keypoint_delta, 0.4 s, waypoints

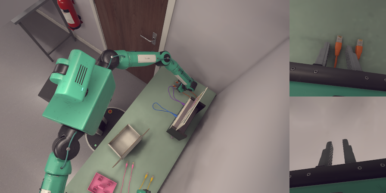R 117 817 -182, 95 32 -3, 3 0 100, 23. L 343 1380 632, -46 82 34, 60 0 80, 36. Base. Camera 1396, 4 93 36, 100 -4 0

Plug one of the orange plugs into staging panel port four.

R500500500500499499499500499 L501500500478500471522500528 B500500500
